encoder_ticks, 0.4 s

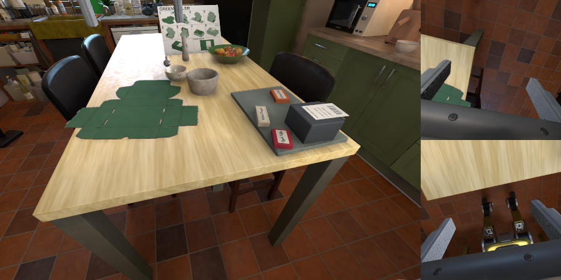R joints 142 -4 -125 52 -29 101 -136, 447 1 361, 0 0 -100, 0 -100 0, 110. L joints 5 139 15 87 140 -107 10, 322 383 389, 0 0 -100, 0 100 0, 110. Torso joints 443. Base. Head -15 42. Camera 121 -21 398, 72 -19 -67, -26 -97 0
3669,2007,630,2637,1720,3194,502,110,2101,3626,2220,3035,3642,833,2158,110,443,0,0,2048,1877,2527

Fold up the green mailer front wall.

3673,2014,631,2649,1721,3188,505,110,2100,3630,2222,3035,3644,832,2160,110,443,24,1,2112,1877,2527
